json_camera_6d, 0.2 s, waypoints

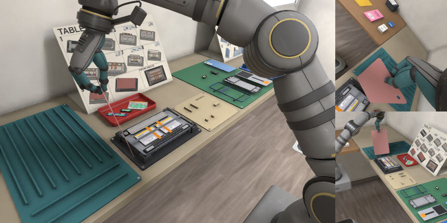R -139 -48 450, 17 68 72, -70 59 -39, 0, tips 13 34 104, 14 43 104, 2 40 104. Base. Camera 1303, 4 -82 -57
{"arm": {"position": [-0.139, -0.048, 0.450], "rotation": [0.689, 0.437, -0.578, -0.704, 0.592, -0.392], "gripper": 0.000, "thumb": [0.013, 0.034, 0.104], "index": [0.014, 0.043, 0.104], "middle": [0.002, 0.040, 0.104]}, "base": [0.000, 0.000, 0.000]}

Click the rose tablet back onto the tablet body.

{"arm": {"position": [-0.139, -0.051, 0.447], "rotation": [0.689, 0.436, -0.579, -0.704, 0.593, -0.391], "gripper": 0.000, "thumb": [0.015, 0.055, 0.094], "index": [0.017, 0.030, 0.097], "middle": [0.004, 0.034, 0.101]}, "base": [0.000, 0.000, 0.000]}
